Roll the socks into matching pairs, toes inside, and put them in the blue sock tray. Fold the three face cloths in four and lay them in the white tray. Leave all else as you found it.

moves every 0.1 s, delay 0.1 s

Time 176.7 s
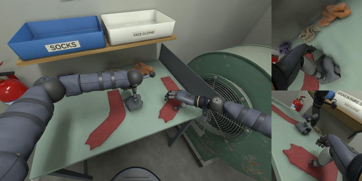C549 R550637342461588526427453550062t515508624i521585625m504585625r488586622l472588609e629580257 L491633356503600493542492410096t515512623i521395624m504393626r488393622l472396602e423574311 E500549

L502503483506500503500
L501506487505500502500l500501501
L500508493503500501500
L499512497l501500500
L499516498l500499500
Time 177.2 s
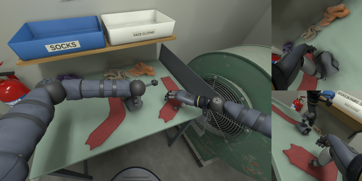C549 R550637342461588526427453550062t515508624i521585625m504585625r488586622l472588609e629580257 L492636351500600501542500409096t515512623i521395624m504393626r488393622l472396603e424576310 E500549

L499517499e502504499
L500516500e503504499
L500514500
L500515499
L500512500
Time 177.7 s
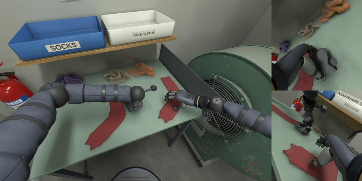C549 R550638342461588526427453550062t515508624i521585625m504585625r488586622l472588609e629580257 L491645350500600500542500409096t515512623i521395624m504393626r488393622l472395602e425580309 E500549

L500508500
hold
hold
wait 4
Lt500498501i500501501m500501500r500501500l500501501
Lt500486501i500513501m500510499r500509500l500507504
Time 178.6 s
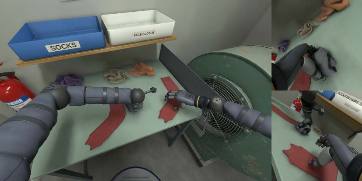C549 R550638342461588526427453550062t515508624i521585625m504585625r488586622l472588609e629580257 L492647350500600500542500409096t515512623i521394624m504393626r488394622l472395602e425581309 E500549

Lt500483501i500516501m500512499r500511500l501509505
Lm500512500r500511500l501508504
Lt500488500i500510500m500513501r500511500l501510504
Lt500486500i500512500m500513500r500511500l500510503
Lt500486500i500512500m500512500r500511500l500511502
